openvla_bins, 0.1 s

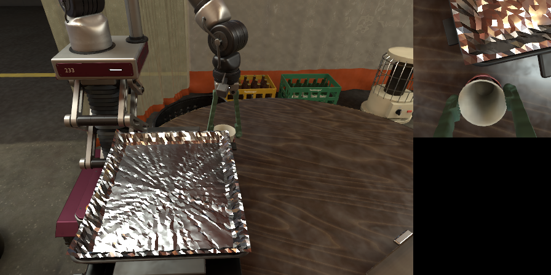R 50 -14 801, 0 84 54, -100 1 -3, 65. Camera 540, 0 -82 -57

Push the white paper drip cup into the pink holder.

128 128 128 128 128 128 203
